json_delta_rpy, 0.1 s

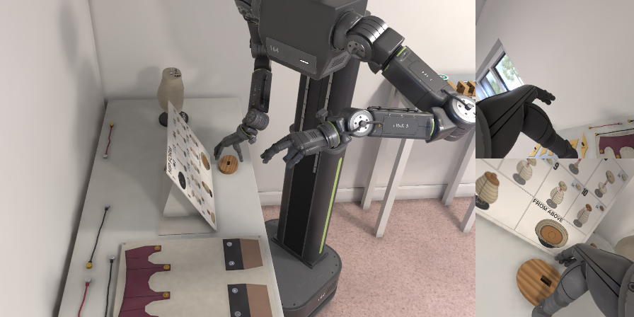R 149 -220 35, 6 4 -100, 62 -79 0, 81, tips 13 -10 103, 17 87 105, 4 89 105, -11 90 102, -24 87 86. L 471 261 463, 50 -35 -79, -81 14 -57, 81, tips 13 10 103, 20 -89 104, 5 -89 105, -8 -33 56, -18 -33 50. Base. Camera 1168 784 1124, -58 -54 -60, -70 71 4

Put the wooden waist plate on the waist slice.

{}
